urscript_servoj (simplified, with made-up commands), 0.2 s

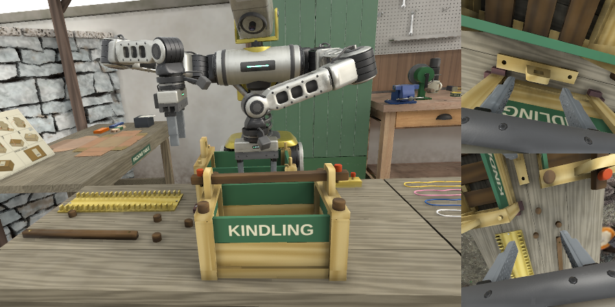R joints 109 46 -105 100 -77 87 140, 452 -208 257, 0 0 -100, 100 4 0, 69. L joints 89 10 -105 88 -91 74 -101, 422 -11 114, 0 0 -100, 2 -100 0, 73. Torso joints 457. Base. Camera 1173 2 433, -95 -10 -30, -9 99 -7
right: servoj([1.8986, 0.8039, -1.8266, 1.7499, -1.3518, 1.5177, 2.4436])
right: rq_move(95)
left: servoj([1.5531, 0.1780, -1.8409, 1.5428, -1.5857, 1.2972, -1.7555])
left: rq_move(86)
set_torso([0.457])
set_base([0.000, 0.000, 0.0000])

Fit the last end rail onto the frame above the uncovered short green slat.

right: servoj([1.8988, 0.8049, -1.8265, 1.7508, -1.3517, 1.5170, 2.4440])
left: servoj([1.5102, 0.1661, -1.8669, 1.5147, -1.6199, 1.2629, -1.7598])
set_base([0.000, 0.000, -0.0003])
